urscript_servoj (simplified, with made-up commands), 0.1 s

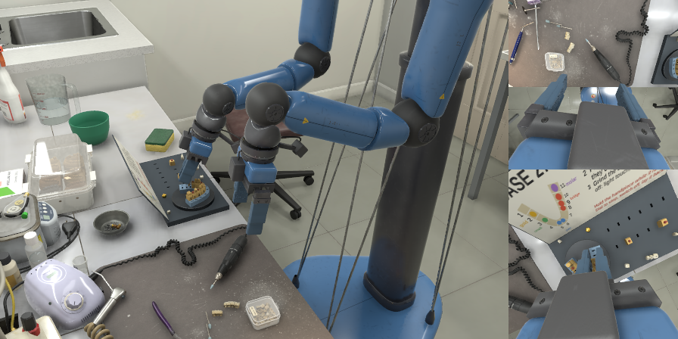R joints -15 -1 94 -15 -73 38, 503 -158 71, 39 -15 -91, -35 -94 1, 13. L joints -8 4 109 0 -102 -3, 482 157 164, 17 -3 -98, -19 -98 0, 94. Torso joints 754. Base. Camera 795 811 716, -38 -76 -53, -89 45 -1
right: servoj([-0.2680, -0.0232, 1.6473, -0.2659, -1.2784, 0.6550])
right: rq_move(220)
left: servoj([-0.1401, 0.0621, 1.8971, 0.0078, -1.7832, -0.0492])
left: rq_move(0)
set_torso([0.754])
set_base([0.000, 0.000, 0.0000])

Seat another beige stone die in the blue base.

right: servoj([-0.2795, -0.0262, 1.6440, -0.2825, -1.2750, 0.6677])
right: rq_move(232)
set_base([0.000, 0.000, -0.0001])
